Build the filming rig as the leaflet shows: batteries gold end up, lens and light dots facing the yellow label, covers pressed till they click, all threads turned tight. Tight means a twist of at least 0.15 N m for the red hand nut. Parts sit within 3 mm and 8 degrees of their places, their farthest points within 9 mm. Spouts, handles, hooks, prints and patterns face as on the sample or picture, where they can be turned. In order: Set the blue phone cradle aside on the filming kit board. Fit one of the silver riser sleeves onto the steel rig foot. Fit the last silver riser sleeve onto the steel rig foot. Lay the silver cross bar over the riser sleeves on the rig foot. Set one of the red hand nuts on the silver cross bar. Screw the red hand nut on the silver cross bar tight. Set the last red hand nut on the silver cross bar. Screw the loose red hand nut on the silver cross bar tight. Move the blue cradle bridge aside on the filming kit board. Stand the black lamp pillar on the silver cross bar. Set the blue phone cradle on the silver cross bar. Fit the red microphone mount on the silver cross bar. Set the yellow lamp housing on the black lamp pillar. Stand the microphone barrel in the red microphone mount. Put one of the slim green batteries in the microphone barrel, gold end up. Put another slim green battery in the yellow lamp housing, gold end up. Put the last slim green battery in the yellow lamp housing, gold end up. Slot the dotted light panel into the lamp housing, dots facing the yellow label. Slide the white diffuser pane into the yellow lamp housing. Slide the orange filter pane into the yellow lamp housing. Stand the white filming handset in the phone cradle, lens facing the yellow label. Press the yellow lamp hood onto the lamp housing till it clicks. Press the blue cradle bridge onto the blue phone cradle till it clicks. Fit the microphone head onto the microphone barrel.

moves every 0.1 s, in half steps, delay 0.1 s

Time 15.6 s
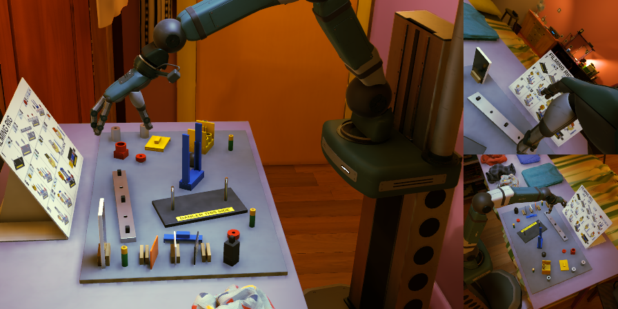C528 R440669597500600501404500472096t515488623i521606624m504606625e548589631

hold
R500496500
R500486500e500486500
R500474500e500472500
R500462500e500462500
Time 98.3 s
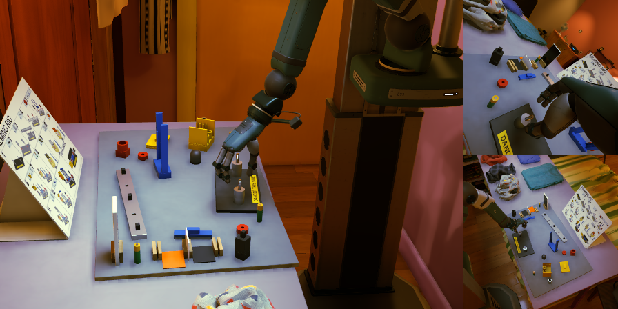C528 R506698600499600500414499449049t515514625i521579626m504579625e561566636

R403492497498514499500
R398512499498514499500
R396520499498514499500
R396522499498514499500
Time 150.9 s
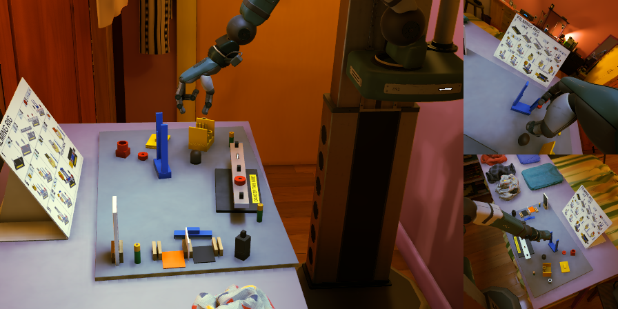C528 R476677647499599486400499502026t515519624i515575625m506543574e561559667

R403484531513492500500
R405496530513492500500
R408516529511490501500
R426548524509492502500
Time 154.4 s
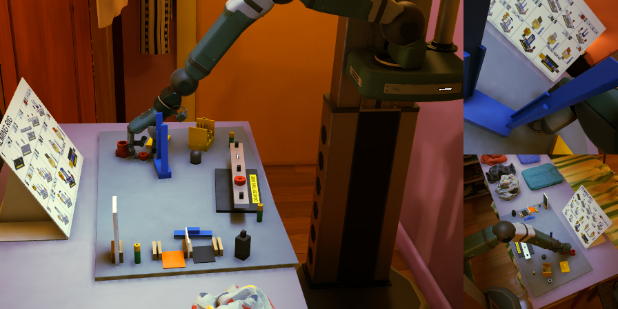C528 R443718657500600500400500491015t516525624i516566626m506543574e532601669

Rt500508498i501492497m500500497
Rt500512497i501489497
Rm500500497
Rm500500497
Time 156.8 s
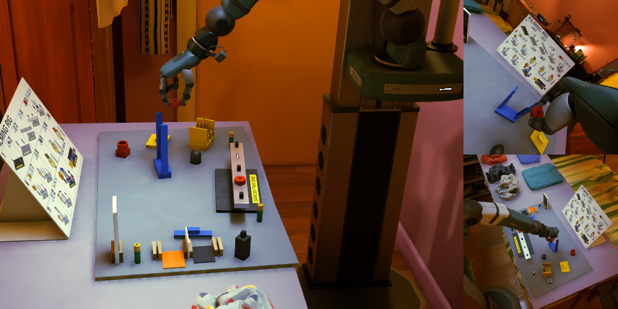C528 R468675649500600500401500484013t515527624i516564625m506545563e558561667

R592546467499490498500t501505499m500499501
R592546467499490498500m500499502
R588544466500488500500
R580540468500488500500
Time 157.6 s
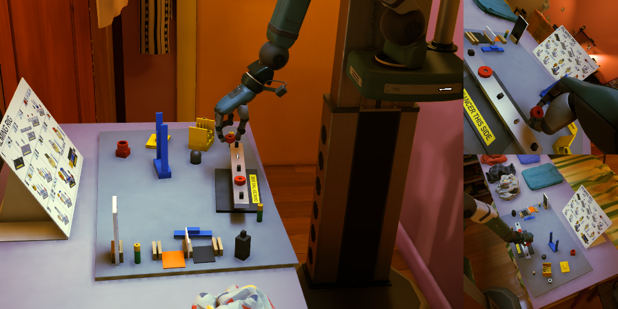C528 R503693636500600500405500469014t516526624i515565625m506544565e562559659

R517520493499498498500
R505512496
R501504498
hold
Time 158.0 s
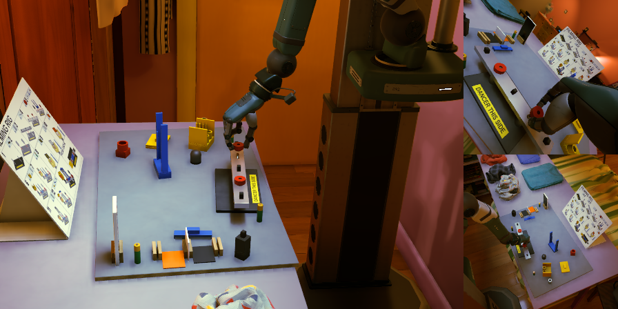C528 R508697635500600500406500467014t516526624i515565625m506544565e560561657

hold
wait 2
R500504500
R498506499
R498506499
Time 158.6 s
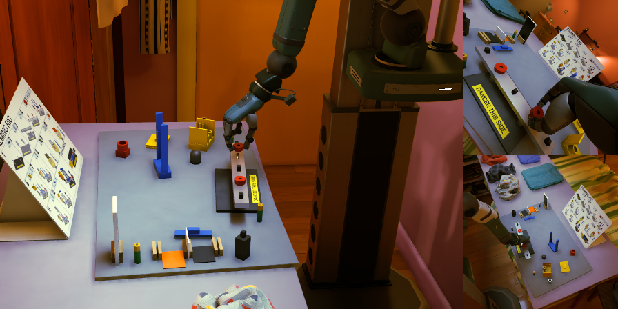C528 R508698634501600500406501467014t516526624i515565625m506544565e560561657

R500506500
R502508499
R500510500
R500510500
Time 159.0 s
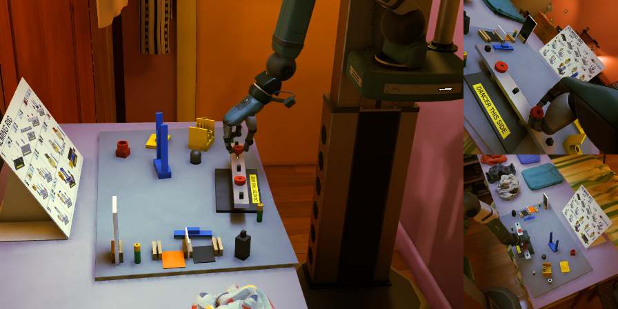C528 R508699634501600500406501467014t516526624i515565625m506544565e559562656

R500508500
R500508500
R500510500
R500510500t499505499
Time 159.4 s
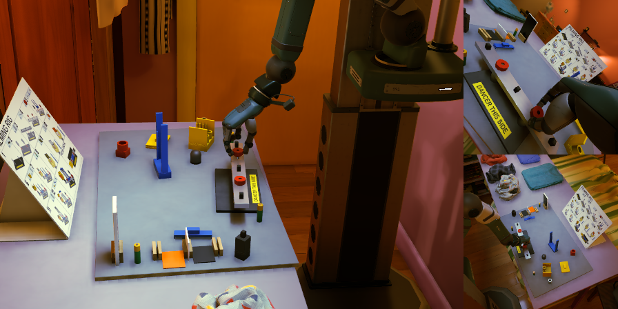C528 R507701634501600500406501467014t516526624i515565625m506544565e557564656

R500508500t499506499i501494499
Rt500507499i501493499
Rt500508498i501492498
Rt500509498i501490497m500501499
Rt500510498i501489497
R500500500t501511497i502489497
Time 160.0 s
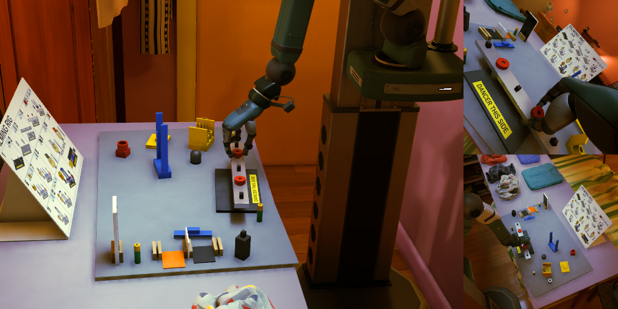C528 R507702634500600500406500467013t515527624i515564625m506545564e556565656

Rm500500499
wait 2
Rt500507499i500493499
Rt500501500i500499500
Rt500498500i500502500
Rt500496500i500504500
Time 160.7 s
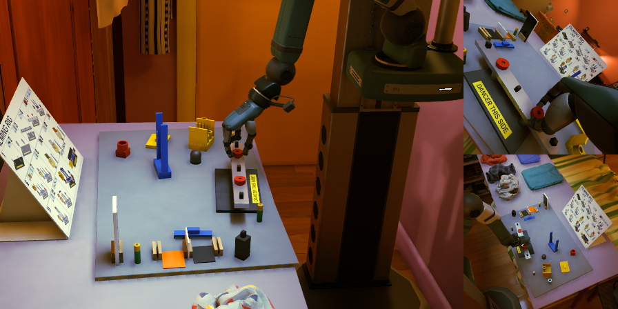C528 R507702634500600500406500467014t515526624i515565626m506545563e557565656

Rt500493500i500508500m500500502
Rt500493500i500508500m500499506
Rt500496500m500498507
Rt500499500i500502500m500499507
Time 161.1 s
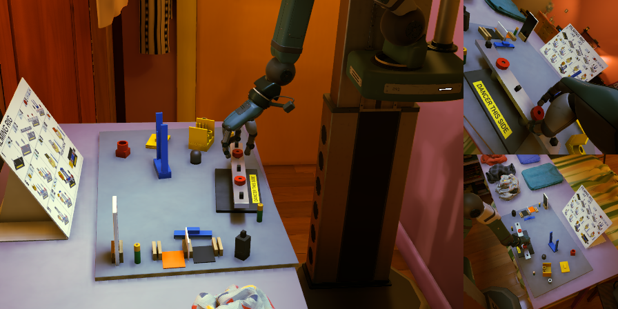C528 R507702634501600500406501467024t515519624i515573626m506544567e556565656

Rm500500506
hold
hold
hold
R493498498
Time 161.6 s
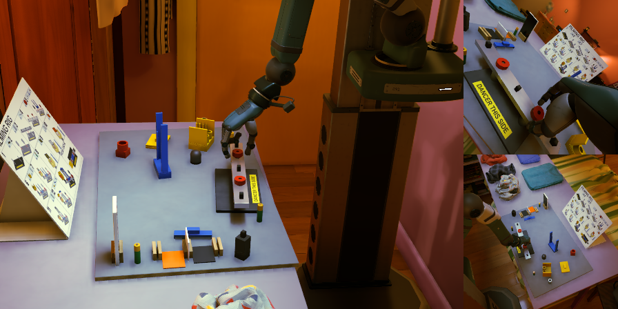C528 R507702634501600500406500467025t515519624i515574626m506544574e556565656

R486496494
R488498481500496500500
R495500468500492500500
R488500466
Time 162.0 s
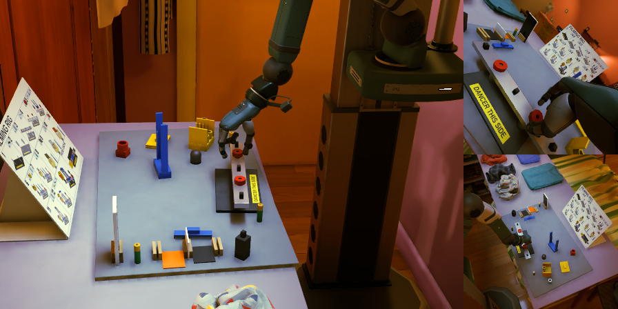C528 R505702633501600500406501466027t514517624i515574626m506544574e556565655

R478500473500496500500t501503500
R469500486500500500500t501504500
R466500498
R469500513501506502500
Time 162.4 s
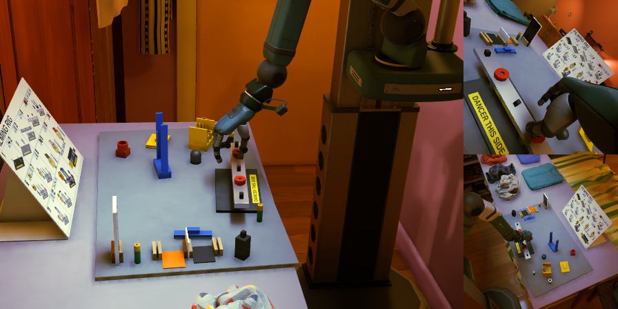C528 R501702627501600500407501463026t516518624i515574626m506544574e556567653

R474500526500508500500
R487500535500508500500
R502500537500508500500t498499500
R516500533500506500500t497497500
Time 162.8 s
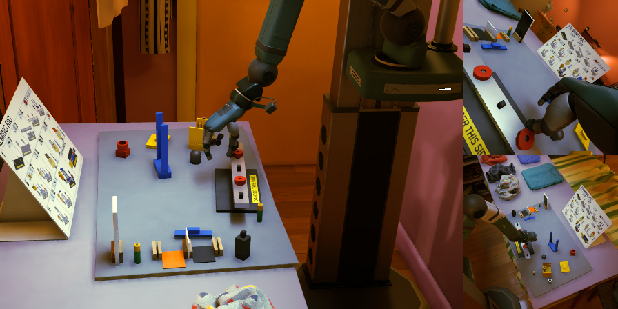C528 R496702632500600500405500468021t517523624i515574626m506544574e554568655

R526502526500504500500
R533502513500500500500t499494501
R535500500500498500500t501493501
R533500486500494500500
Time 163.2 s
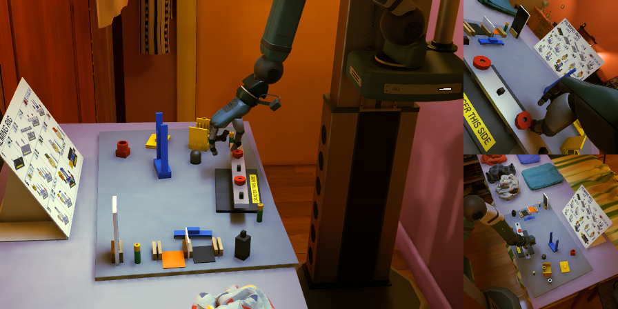C528 R500702637501600500404500471021t512523624i515574626m506544574e555566658

R528502473500492500500t505496501
R513500465500490500500
R499500463500492500500t504499500
R486500467500494500500t502501500
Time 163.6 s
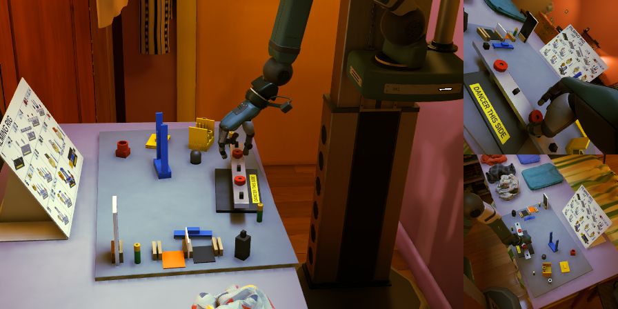C528 R505702632500600500406500466028t514516625i515574626m506544574e556565655

R476500474t500503500
R469500488
R467500501500504500500
R469500515500506500500t499502499
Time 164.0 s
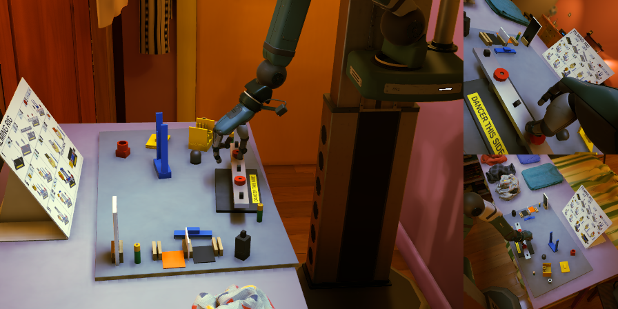C528 R501702627500600500407501463027t516517625i515574626m506544574e555567653

R477500528500508500500t498501499
R490500536500508500500t497500499
R502500537501508502500t496498500
R518502532501506502500t496496500
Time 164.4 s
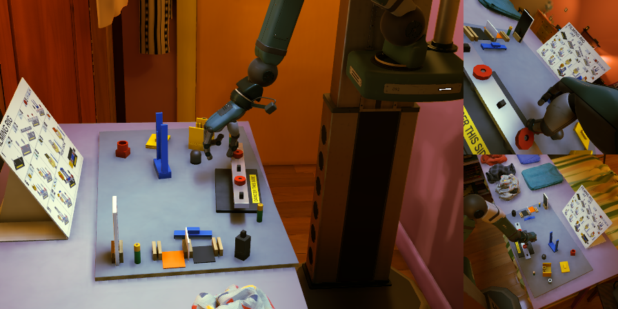C528 R496702632501600500405501468021t517523624i515574626m506544574e554568656

R528502525
R535502513500500500500t500494501
R537500498500496500500t501494501
R532500482500494500500
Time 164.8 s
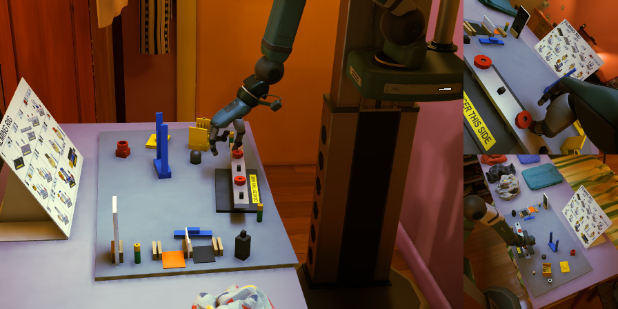C528 R501702637500600500404500471023t512521624i515574626m506544574e554566658

R523500470500492500500t504497501
R510500464500492500500
R498500463500492500500t504500500
R485500469t502502500
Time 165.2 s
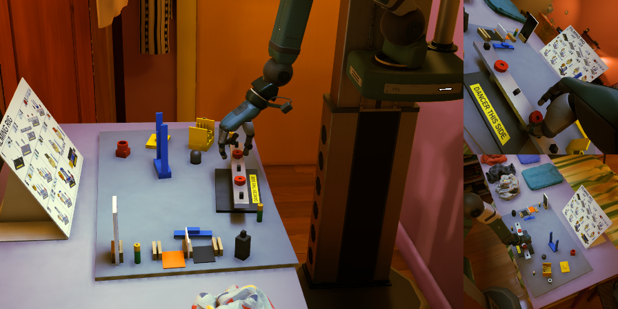C528 R505702632500600500406500465029t514515625i515574626m506544574e556565655

R472500477500498500500t501503500
R468500491500500500500t499503500
R468500503500504500500
R470500519500506500500t499503499
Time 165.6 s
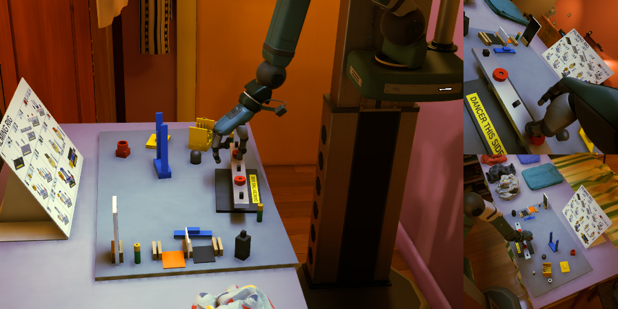C528 R501702627500600500407500463027t516517625i515574626m506544574e555567653

R477500530500508500500t497502499
R492500536500508500500
R507500538500508500500
R520500532t498497500
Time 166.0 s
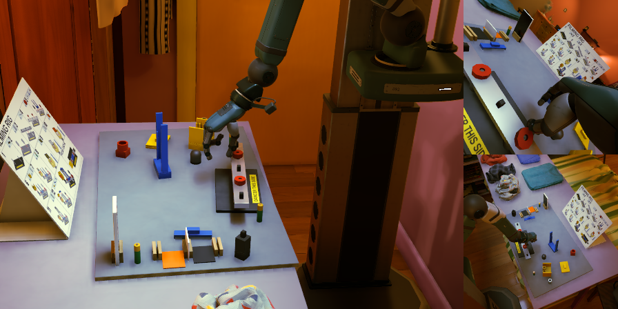C528 R496702632500600500405500468021t516523624i515574626m506544574e553568656

R530502523500502500500t499495501
R536502508500500500500t500494501
R536500494500496500500t501494501
R529500479500492500500t503495501
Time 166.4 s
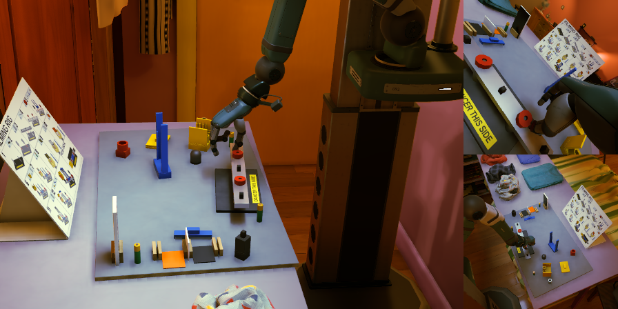C528 R501702637500600500404500471023t511521624i515574626m506544574e555566657

R520502469500492500500t504497501
R508502464500492500500t504499500
R496500464500492500500
R481500470t502502500
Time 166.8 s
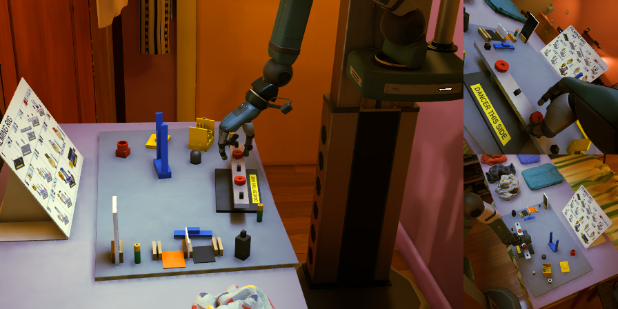C528 R505702631500600500406500465028t514516625i515574626m506544574e556566654

R471500479t500502500
R467500493500502500500t499503500
R468500505500504500500
R481500508
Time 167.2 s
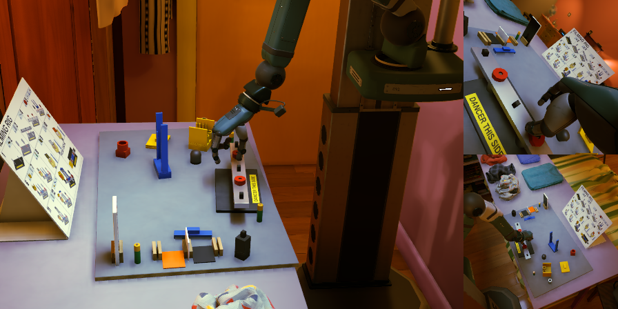C528 R500702627500600500407500464027t516517625i515574626m506544574e555567653

R493498504t497501500
hold
hold
R495502510500502500500t497500500
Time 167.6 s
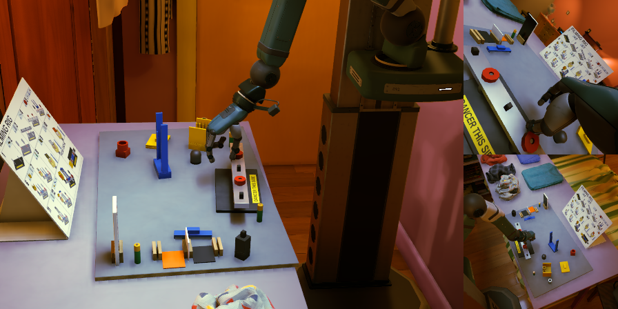C528 R498702628500600500406500465024t516520625i515574626m506544574e554568653

R489502518500504500500
R492502523500506500500t497498499
R497500526500506500500
R505500526500506500500t499496500
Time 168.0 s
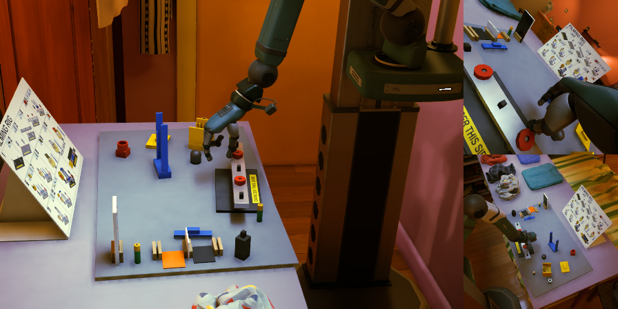C528 R496703631500600500405500468022t514522624i515574626m506544574e553568655

R509500522t499495500
R504500520500504500500
R501500516t501495501
R518500518500502500500t502498501
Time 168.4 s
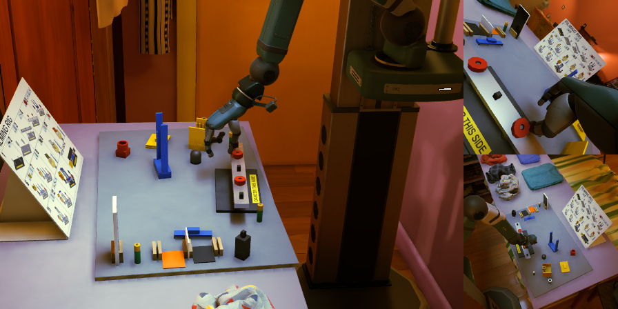C528 R497702636500600500404500471025t513519624i515574626m506544574e553567657

R542500517t502501501
R555500494505488503500
R550502471509476504500t501502500
R529502471514472504500
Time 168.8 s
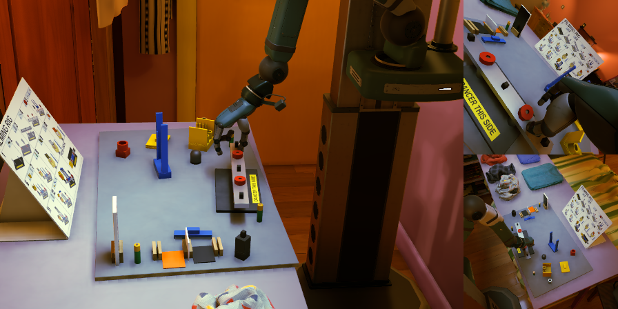C528 R504702638499600501405500468026t515518625i515574626m506544574e555566657

R512502484517470508500
R505500494517470509500
R505500494517470509500
R505500494518470511500
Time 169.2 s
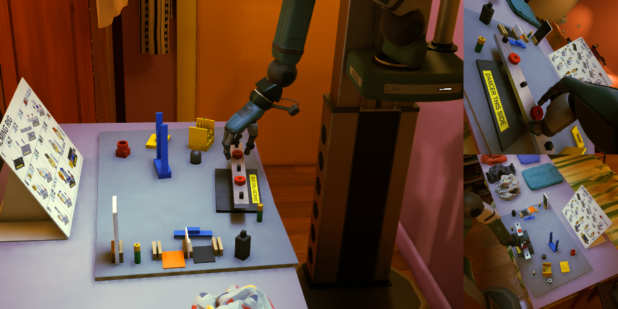C528 R508703634493599512414500449025t515519625i515574626m506544574e556565655

R503502497517472514500
R504502499517472516500
R504502499517472516500
R505502496516472518500
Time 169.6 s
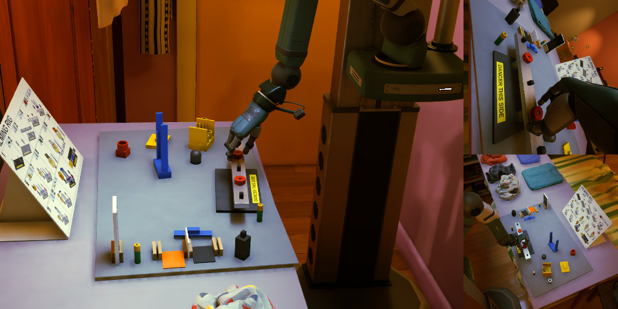C528 R508703634479595522427500431025t515519625i515574626m506544574e556566653

R505502496516474520500
R504502499516474520500
R504502501515476523500
R506502500515476523500
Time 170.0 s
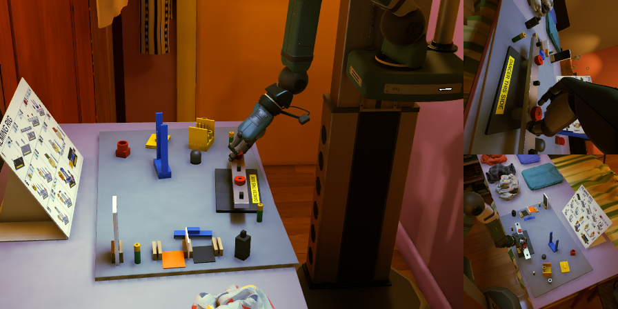C528 R508703634461588527443500418025t515519625i515574626m506544574e555568651

R506502498514478525500
R506504500511482522500
R504504501509486518500
R502502499505492511500
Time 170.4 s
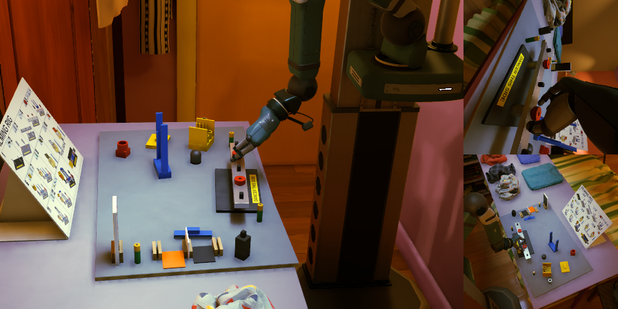C528 R509703634443577528456500410025t515519625i515574626m506544574e553572649

R500500500
hold
hold
Rt500505500i500494500
hold
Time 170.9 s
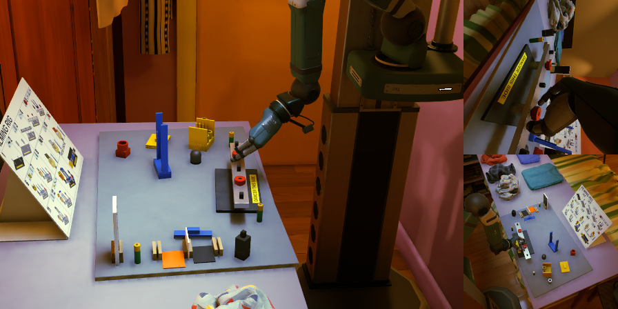C528 R509703634438574527460500408025t515519625i515574626m506544574e551573648

Rt500505500i500494500
Rt500505500i500494500
Rt500505500i500494500
Rt500505500i500494500
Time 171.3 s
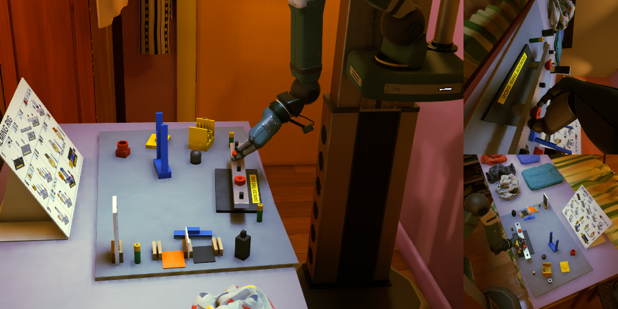C528 R509703634438574527460500409016t515525625i516568626m507544574e551573648

Rt500501499i500497499
Rt500508498i501491497m500500499
Rt501516495i502484494m500500497
Rt501520494i503480493
Rm500500497
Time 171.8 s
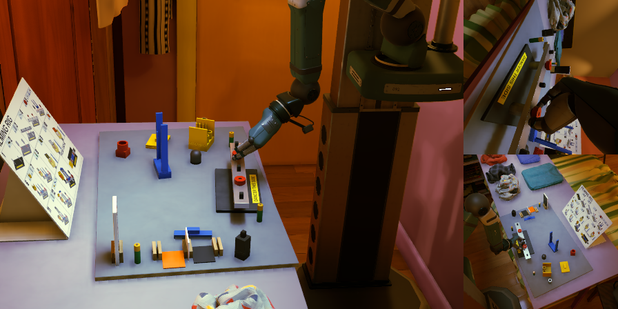C528 R508703634438574527460500409011t515527624i515564625m507544572e551573648

R500498500496506493500m500500497
R498496501493512483500m500500497
R496496499489520476500t502519494m500500497
R494494500483526472500
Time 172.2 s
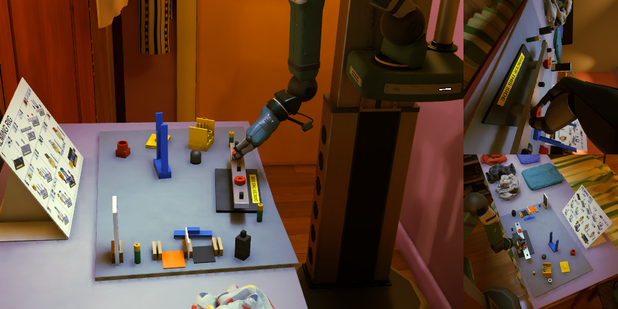C528 R508703634446579528454500411011t515528624i515564625m507544569e553572649

R494494502480532468500m500500497
R494496502478536469500
R494496502478538473500
R495496504476538476500m500500497
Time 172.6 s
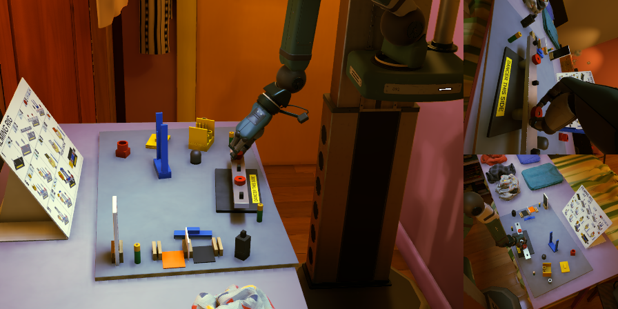C528 R508703634472593524434500425011t514528624i515563625m507544566e556567652

R495496504477540478500
R495496504475540480500
R495496506475542485500
R498498507475542486500
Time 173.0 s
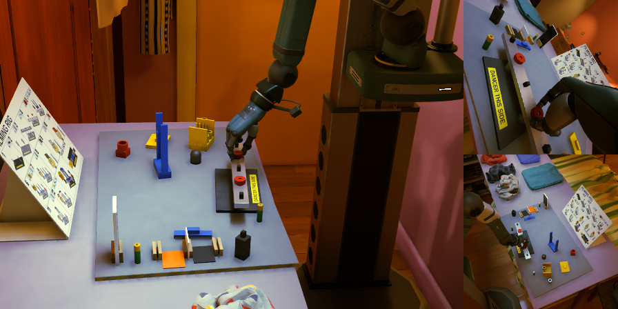C528 R508703634492599512415500447011t512528624i515563625m507544563e556565654

R498498507473542487500t506519494m500501500
R498498507474542489500
R500498506477536492500
R502498506482528495500
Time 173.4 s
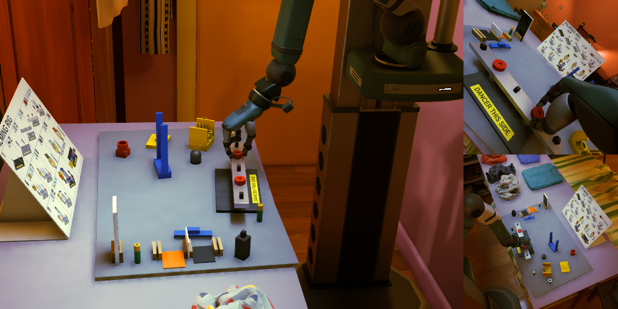C528 R507703634502600494403500475011t511528624i516563625m507545563e556565656

R502498506489516497500t509519495
R501498504496506499500
hold
hold
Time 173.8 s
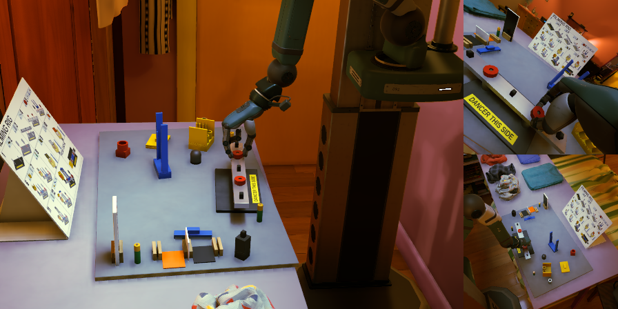C528 R507703634502599487401500485011t511529624i516563625m507545563e555566656

R501500504494510500500t510519494
R501500504485520498500
R502500506477530499500
R504500507469538501500
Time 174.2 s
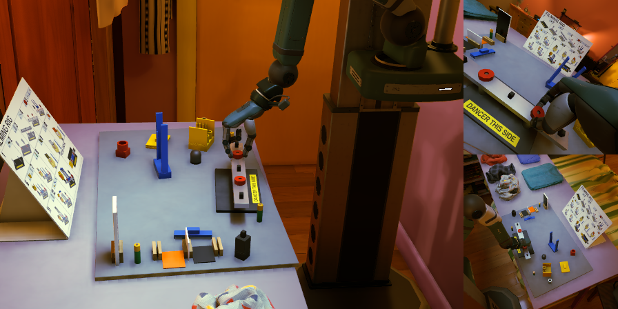C528 R507703634501598479400500495011t511529624i516563625m507545563e555566656

R504500507465542502500
R505502509462542505500t511519494
R507504508459540510500
R507504508460536512500t513518494
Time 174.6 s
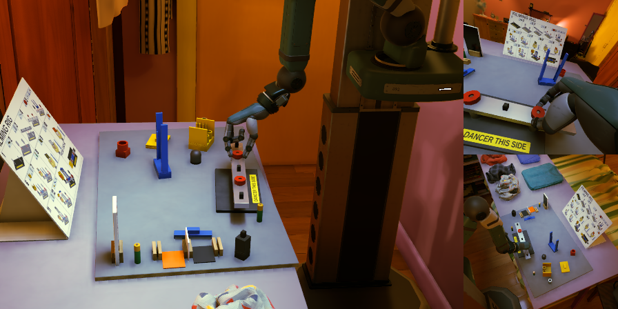C528 R508703635489589456403500524010t510529624i516564625m507545563e552569657

R507504508464530513500
R506504507470522511500
R504502505481514508500t514517495
hold
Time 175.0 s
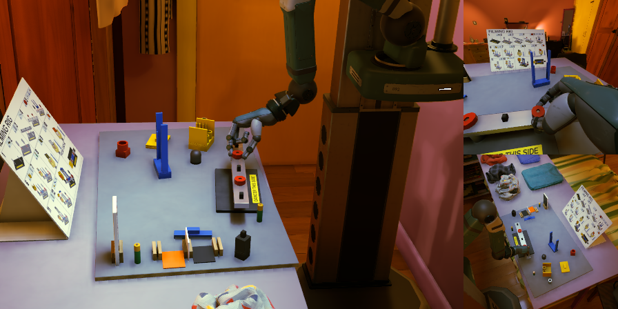C528 R508703635472574439409500542010t511530623i516565626m507545563e546577656

hold
Rt511513497i501485495
Rt504504500i500495499
Rt500499500i500501500
Rt500497500i500503500
Rt500495500i500504500
Rt503492500i500506499m500499505
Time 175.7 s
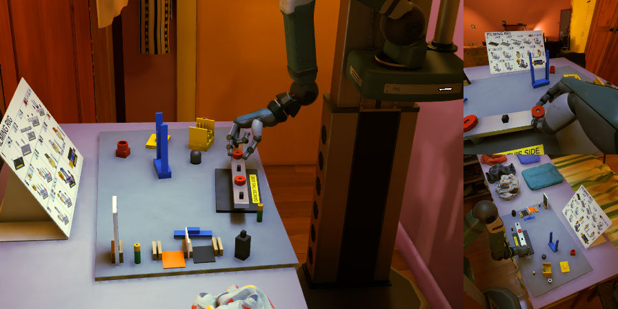C528 R508703635471573439410500543013t510529623i516568626m507545563e545578655

Rt504494501i499505499m500498507
Ri499502500m500498508
Rt502499501i499500500m499500506
Rt502500500m499501504
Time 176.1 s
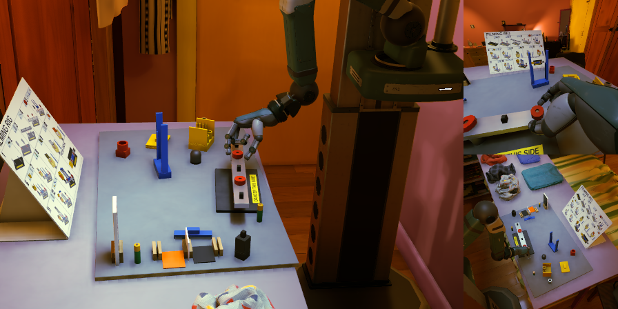C528 R508703635471573439410500543022t513522624i516573625m507543569e545579656

Rt501500500i500499500
Rm500500502
hold
hold
R499498498509494495500
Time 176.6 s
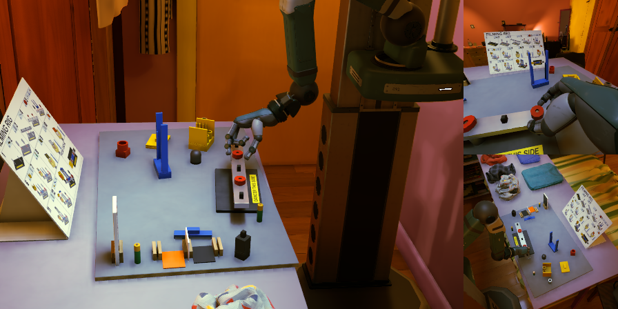C528 R508703635471573439410500543021t515522624i515573626m506543574e545579656

R497498497521486492500
R495496497532476488500
R494496495540468486500
R496494493542462488500
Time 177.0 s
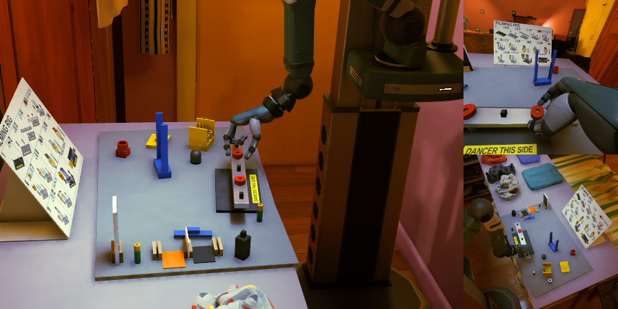C528 R508703635483585450405500532021t515522624i515572626m506543574e548574656

R496496493541458492500
R496496493541454496500
R496496493539454499500
R498498494538452501500
